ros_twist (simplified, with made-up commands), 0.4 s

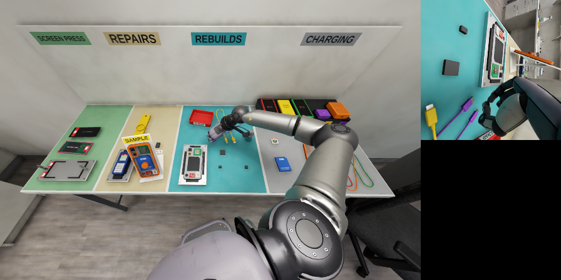R 505 -195 59, 49 -5 -87, -19 97 -16, 3, tips 14 27 91, 15 48 91, 5 37 57, -8 35 51. Base. Head -21 55. Camera 118 -28 626, 54 -20 -82, -35 -94 0

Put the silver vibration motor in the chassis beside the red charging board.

twist: {linear: {x: -0.119, y: 0.198, z: -0.001}, angular: {x: -0.26, y: 0.26, z: 1.02}}
gripper: {position: 0.000}
thumb: {thumb_x: 0.000, thumb_y: 0.000, thumb_z: 0.000}
index: {index_x: 0.000, index_y: 0.000, index_z: 0.000}
middle: {middle_x: 0.000, middle_y: 0.000, middle_z: 0.000}
ring: {ring_x: 0.000, ring_y: 0.000, ring_z: 0.000}
cmd_vel: {linear: {x: 0.000, y: 0.000}, angular: {z: 0.000}}
head: {pan: 0.00, tilt: 0.00}
